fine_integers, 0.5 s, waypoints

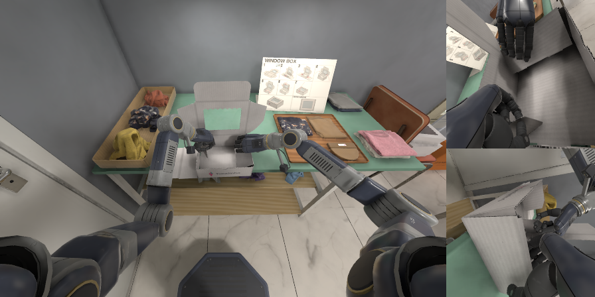R 577 -105 57, 64 12 -76, -16 99 2, 47, tips 15 19 124, 21 86 126, 3 77 125, -13 75 121, -28 78 109. L 576 81 45, 12 5 -99, -47 88 -1, 0, tips 18 -37 106, 20 -50 107, 6 -45 62, -10 -43 56, -22 -42 51. Base. Head 0 49. Camera 111 -1 585, 66 0 -75, 0 -100 0
57710,-10464,5738,-1919,24211,928,4731,1485,1893,12412,2099,8581,12560,344,7667,12536,-1263,7472,12113,-2776,7783,10942,57646,8108,4474,-7319,29224,349,0,1786,-3734,10586,1960,-5029,10726,639,-4487,6213,-1011,-4264,5592,-2202,-4221,5096,0,0,0,8,8489

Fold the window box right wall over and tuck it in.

57751,-10297,8079,-1911,24218,927,4695,1495,1753,12400,2094,8464,12549,356,7589,12566,-1260,7508,12108,-2770,7744,10938,57612,8191,3852,-7285,29275,373,15,1823,-5246,9792,2233,-3545,9639,640,-4452,6285,-1056,-4213,5640,-2165,-4227,5110,-9,9,0,5,8492
